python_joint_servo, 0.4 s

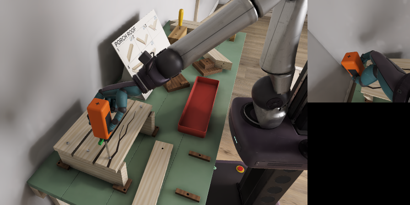R joints 4 10 18 114 116 12 -59, 572 205 282, 28 77 -58, 94 -34 0, 36, tips 15 21 124, 24 71 125, 6 73 125, -10 43 56, -22 42 51. Torso joints 603. Base. Camera 420 599 721, 3 -74 -67, -100 -5 0
arm.servo_j([0.070, 0.178, 0.318, 1.986, 2.027, 0.201, -1.023])
arm.gripper.move(0.036)
arm.move_thumb(0.015, 0.021, 0.124)
arm.move_index(0.024, 0.071, 0.125)
arm.move_middle(0.006, 0.073, 0.125)
arm.move_ring(-0.010, 0.043, 0.056)
arm.move_little(-0.022, 0.042, 0.051)
torso.move(0.603)
base.move(0.000, 0.000, 0.000)

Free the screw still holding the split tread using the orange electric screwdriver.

arm.servo_j([0.052, 0.185, 0.300, 1.991, 2.081, 0.207, -1.078])
arm.gripper.move(0.022)
arm.move_thumb(0.018, 0.051, 0.114)
arm.move_index(0.022, 0.056, 0.121)
arm.move_middle(0.005, 0.057, 0.120)
arm.move_ring(-0.010, 0.044, 0.056)
arm.move_little(-0.021, 0.041, 0.052)
